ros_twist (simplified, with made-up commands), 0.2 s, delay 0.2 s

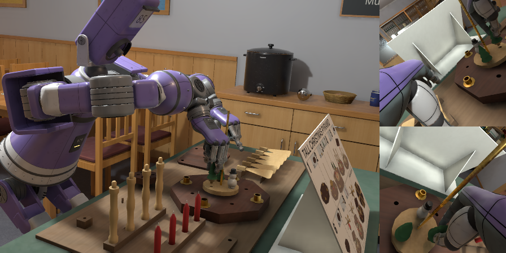R 537 -19 115, 0 -5 -100, 93 -37 2, 5, tips 15 32 124, 16 60 125, 6 44 67, -10 41 60. L 496 197 108, 24 -10 -97, -90 35 -26, 72, tips 15 12 123, 15 -106 124, 6 -44 74, -10 -40 66. Base. Camera 912 -962 485, -42 87 -25, 89 45 6

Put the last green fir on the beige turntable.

right_twist: {linear: {x: -0.003, y: -0.001, z: -0.012}, angular: {x: -0.03, y: -0.14, z: 0.00}}
right_gripper: {position: 0.000}
right_thumb: {thumb_x: 0.000, thumb_y: 0.000, thumb_z: 0.000}
right_index: {index_x: 0.000, index_y: 0.000, index_z: 0.000}
right_middle: {middle_x: 0.000, middle_y: 0.000, middle_z: 0.000}
right_ring: {ring_x: 0.000, ring_y: 0.000, ring_z: 0.000}
left_twist: {linear: {x: 0.000, y: 0.000, z: 0.000}, angular: {x: 0.00, y: 0.00, z: 0.00}}
left_gripper: {position: 0.072}
left_thumb: {thumb_x: 0.000, thumb_y: 0.000, thumb_z: 0.000}
left_index: {index_x: 0.000, index_y: 0.000, index_z: 0.000}
left_middle: {middle_x: 0.000, middle_y: 0.000, middle_z: 0.000}
left_ring: {ring_x: 0.000, ring_y: 0.000, ring_z: 0.000}
cmd_vel: {linear: {x: 0.000, y: 0.000}, angular: {z: 0.00}}
